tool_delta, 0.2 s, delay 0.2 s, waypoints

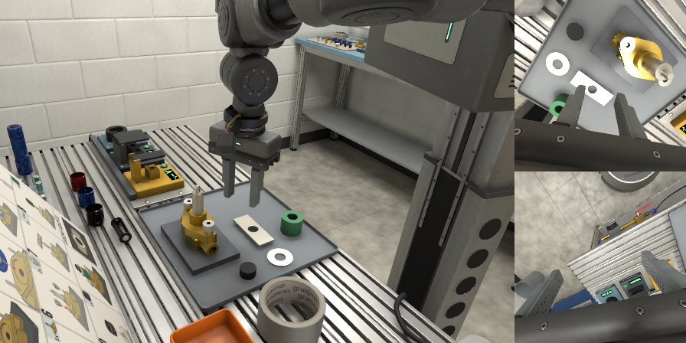R -48 196 1011, 0 100 0, 29 0 -96, 110. L -5 360 577, 0 100 0, -86 0 51, 41. Base. Camera 1325, 3 48 88, 100 -6 0

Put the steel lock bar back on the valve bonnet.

R500500500 L474492532501500401504 B500500500
